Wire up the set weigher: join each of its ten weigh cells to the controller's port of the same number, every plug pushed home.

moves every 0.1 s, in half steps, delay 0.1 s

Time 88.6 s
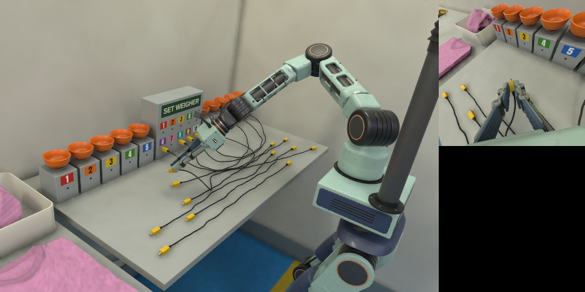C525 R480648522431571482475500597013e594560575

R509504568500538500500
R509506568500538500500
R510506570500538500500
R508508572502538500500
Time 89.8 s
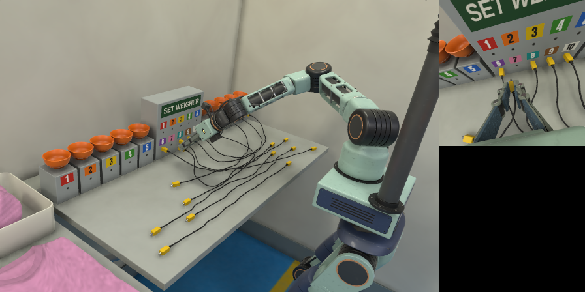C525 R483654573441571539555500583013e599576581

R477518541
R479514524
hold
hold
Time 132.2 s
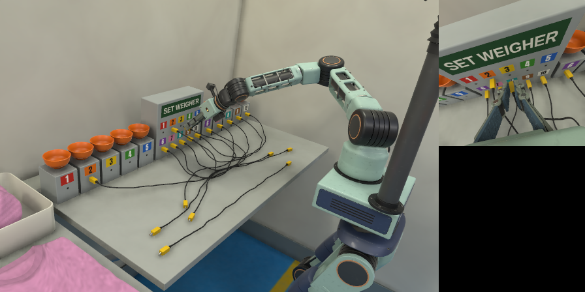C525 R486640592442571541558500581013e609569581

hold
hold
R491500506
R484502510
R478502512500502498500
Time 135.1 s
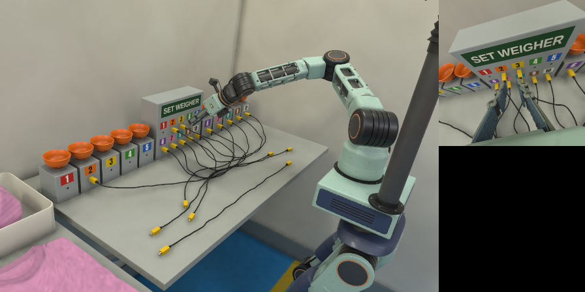C525 R488633581439571535550500587028e612564580

R513492439500460500500e541490498
R510496444500462500500e532492498
R509498448500462500500e528492497
R506498453498462500500e524494498
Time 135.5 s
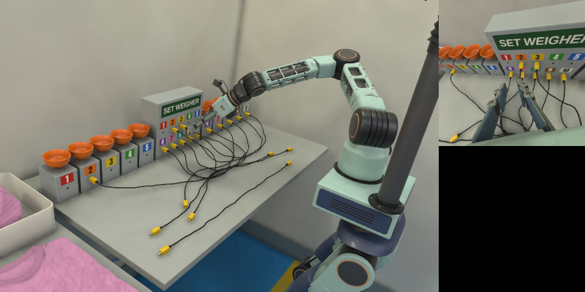C525 R491632568431571517523499597028e621562580

R506500453498462499500e518492497
R505502453500460500500e512498499
R505504453500460500500e509512504
R503506456500462500500e504532509
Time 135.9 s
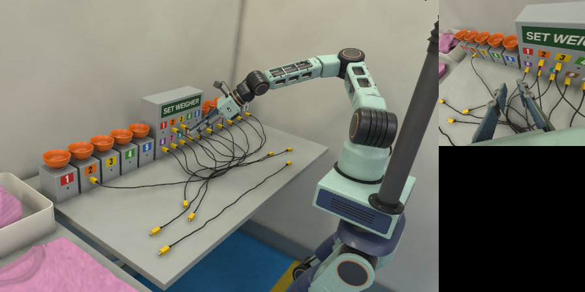C525 R492632558430571496494500600028e624561580

R504506458500462500500
R503508456500460500500
R501508456500460500500
R499510455500460500500
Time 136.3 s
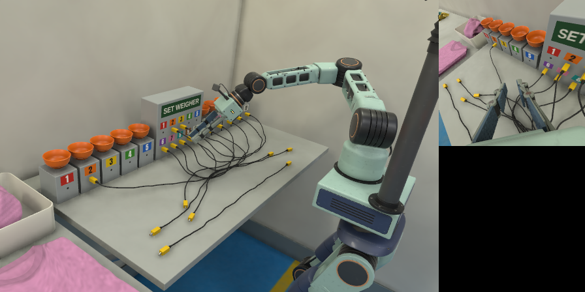C525 R493633549434571476466500594028e625569582

R499510457500462500500e478568510
R500512459500462500500e473564507
R499512457500462500500
R497512455500460502500
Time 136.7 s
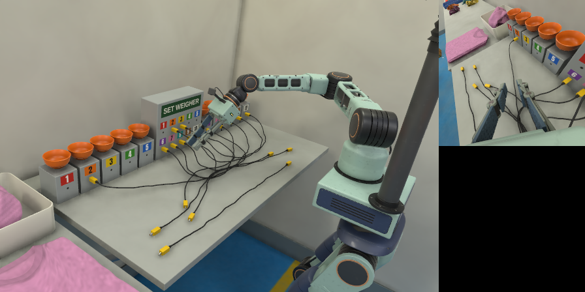C525 R493635540443571458441500581028e620583584

R499514455500460500500
R499516455500462500500
R496518453500462500500
R496520452500462500500e444534490
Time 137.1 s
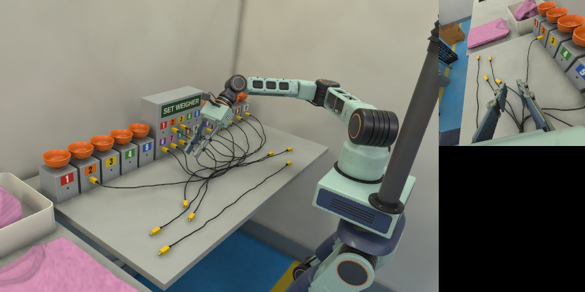C525 R493638530458571443420500560028e610591583

R495522450500462500500
R497524449500464500500
R497528447500462500500
R494534444500462500500
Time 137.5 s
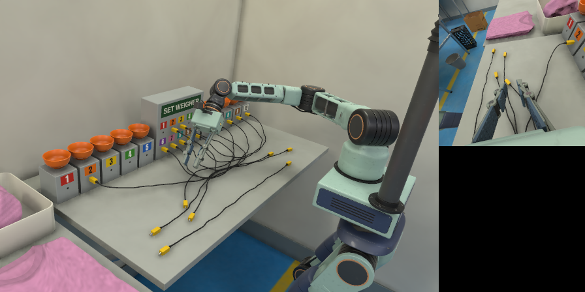C525 R492643519476571433406500535028e597597581

R493542442500464500500
R496548443500472500500e445532473
R498552451500482502500
R499550465
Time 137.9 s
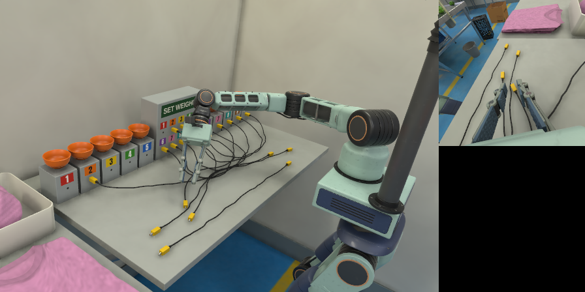C525 R491653506492570429401500511028e583602575

R499542482502498500500
R500522494
R500506498
hold
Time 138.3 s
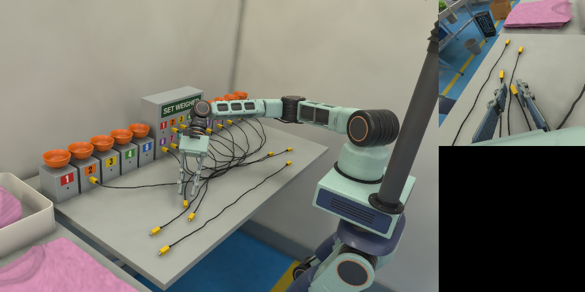C525 R490660503494571430400500509028e580606573

hold
R498506500500488500490
R496512501500478500500
R495514497500474500500
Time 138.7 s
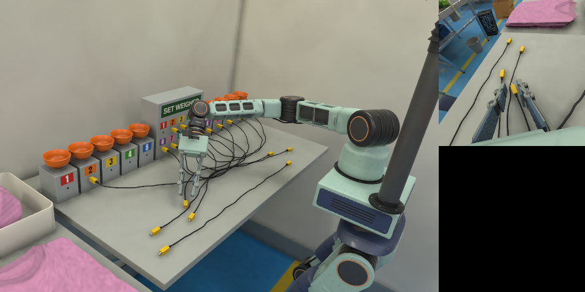C525 R490661503498571429400500503026e578606572

R495514497500474500500
R498512499500484500500
R500512500
R502514500e501514498
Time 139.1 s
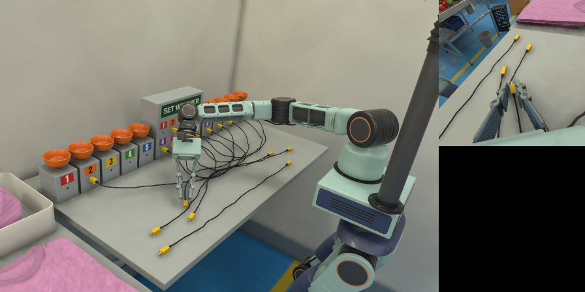C525 R489663503508571430401500488018e570607566

R500516500
R500514500
R500508500
R500504500
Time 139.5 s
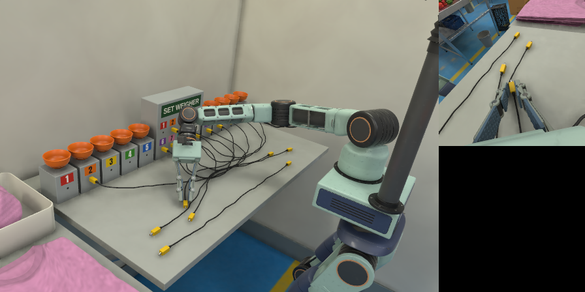C525 R490666503508571430401500489018e570609566

hold
R500502500500500500482
hold
hold
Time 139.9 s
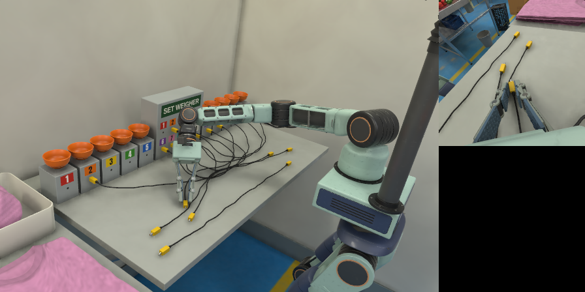C525 R490667503508571430401500489015e570609566

hold
hold
hold
hold
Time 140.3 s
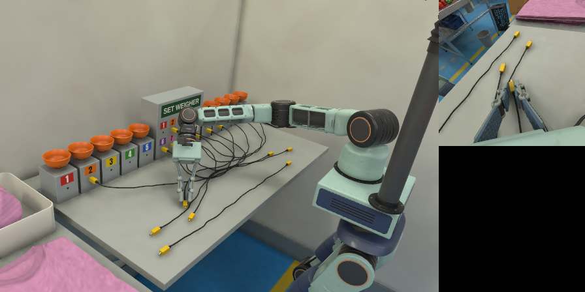C525 R490667502508571430401500489013e570609566

hold
R498486507
R495472514
R490462519500510500500
R485460520500522500500
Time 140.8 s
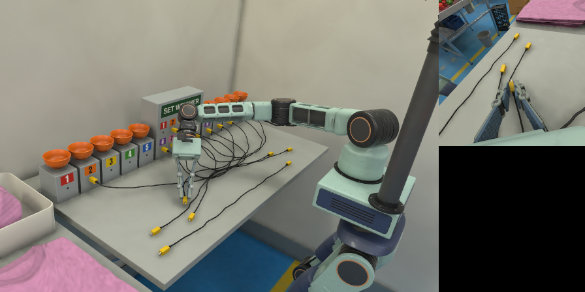C525 R489663504508571430401500489013e570607566

R480464520500530500500
R475474517500536500500e537494524
R474484513498536500500
R472488513498538500500
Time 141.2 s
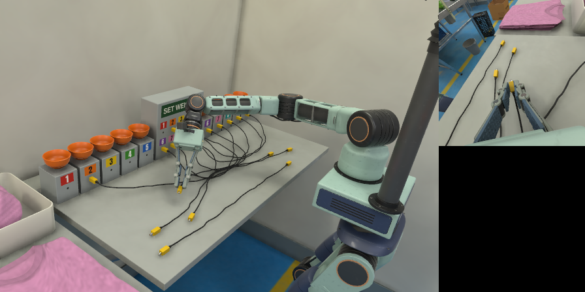C525 R484656508491571430401500513013e576604571

R472490511500538500500
R475492508500536500500
R475494506500538500500e526490514
R475496506500538500500
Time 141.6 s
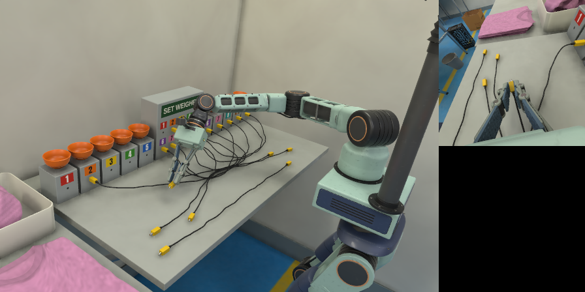C525 R479654510472571435408500540013e583602575

R476498504500536500500
R476498504500536500500
R476500504500538500500
R476500504500538500500e505458505
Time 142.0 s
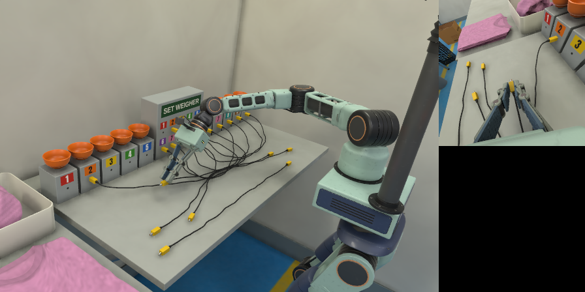C525 R473654511455571446423500564013e587597577

R476500504500536500500
R476500502500536500500
R476502502500538500500e476430488
R477502500500538500500e473436482
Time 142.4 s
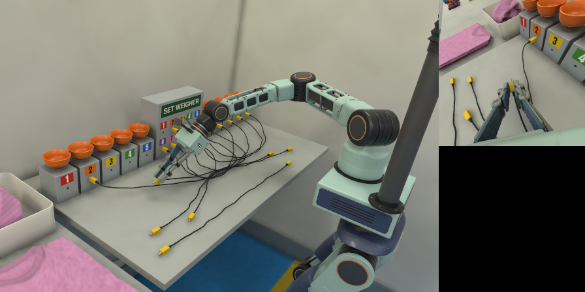C525 R468654512442571460444500583013e586586577

R477502500500538498500e471468483
R475502500500538498500e474504488
R472500503500538500500e475532492
R472502503500538500500e473542490
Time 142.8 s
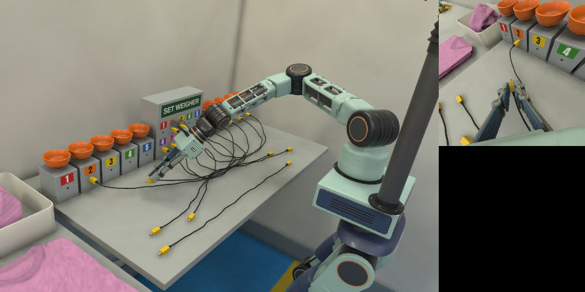C525 R463655512434571478468500595013e580578574

R472500503500538502500e464534482
R472502503500540502500e462532479
R472502503500538500500
R470502504500538500500
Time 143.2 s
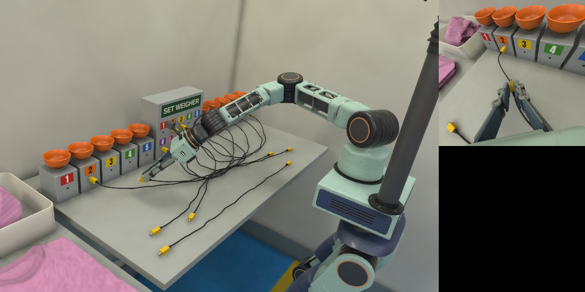C525 R457655513429571497496500600013e573586570

R468504502500538500500
R468502504500538500500
R468504504500538500500
R467504507502538500500
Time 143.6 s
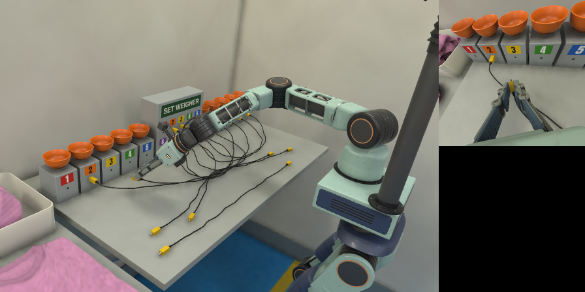C525 R450655513432571517524501597013e561589562

R463504509502536500500e446516444
R459502510500536500500
R456504515500532500500
R457504517502526500500
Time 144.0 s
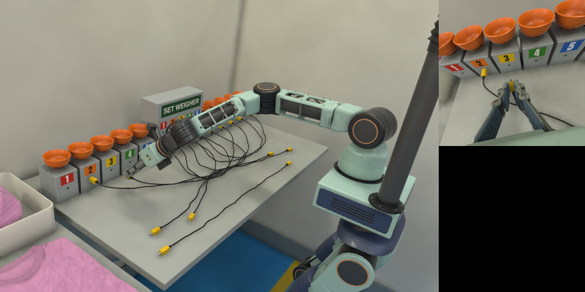C525 R441656515439571535550500587013e550592550

R462502520500514502500
R470502518500504502500
R483500513
hold
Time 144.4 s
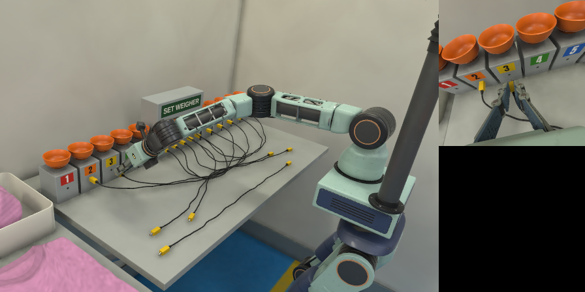C525 R434657520443571541558500581013e544593542

hold
hold
hold
R493502504500502500500
R484502508500504502500e493512487
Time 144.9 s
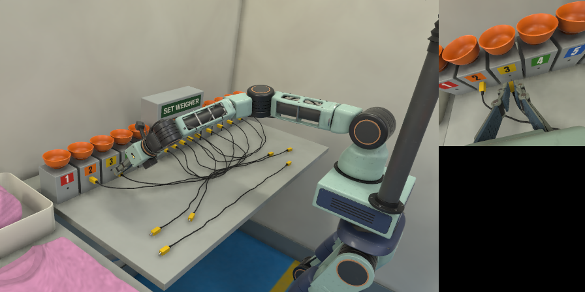C525 R433657520442571541558500582013e544593542

R480502511
R479500516
R476500521502498501500
R473500525
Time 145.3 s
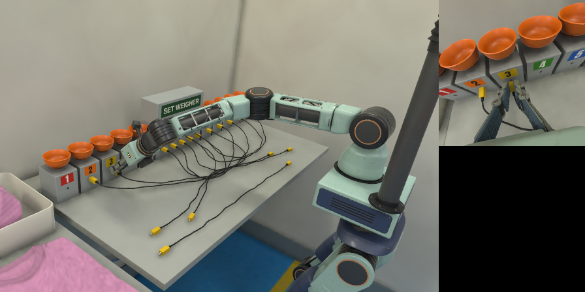C525 R430657522443571542559500580013e542594539

R479500522501500504500
R480500520
R488500511
R496500501
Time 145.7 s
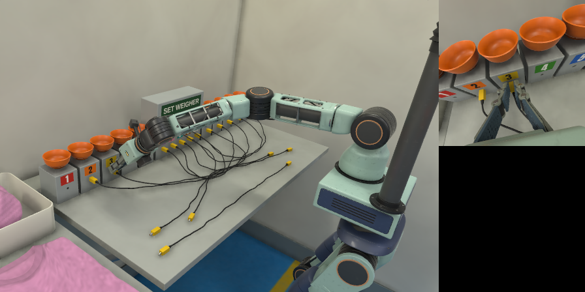C525 R428657523443571541559500581013e542594538

R498500500503500503500
hold
hold
R497500503500500500515
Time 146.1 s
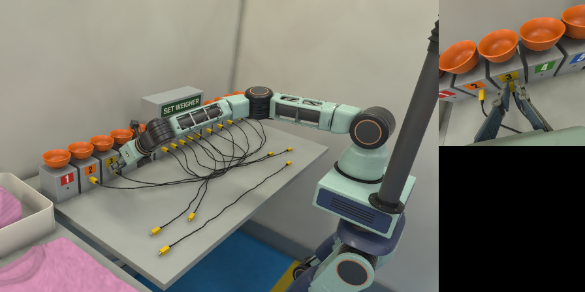C525 R428657523443570542559500581013e542593539

hold
R498500500
hold
hold
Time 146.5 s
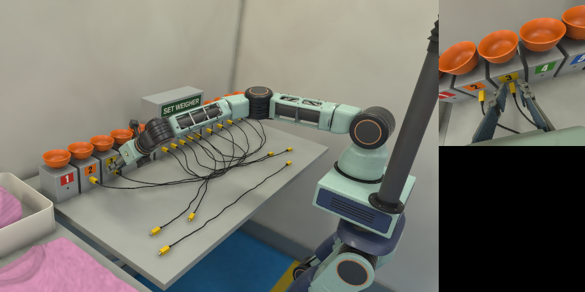C525 R428657523443570542559500581028e542593539

hold
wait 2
R507486494
R517472485e504492509
R530464472500496500500
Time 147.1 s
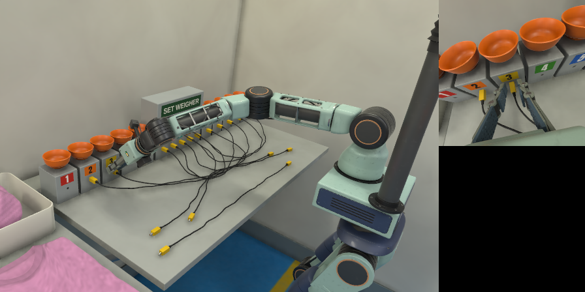C525 R429656522442570542559500581028e542593539

R539466459500488500500
R545472449500476500500
R548482444500468500500e530490546
R544490447500464500500
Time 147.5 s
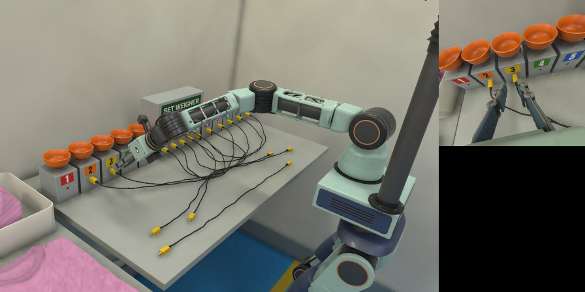C525 R437649514438570536551500586028e546588545

R541496450500462498500
R536498456500462498500
R535500458498464499500
R533500459498464500500e534500535
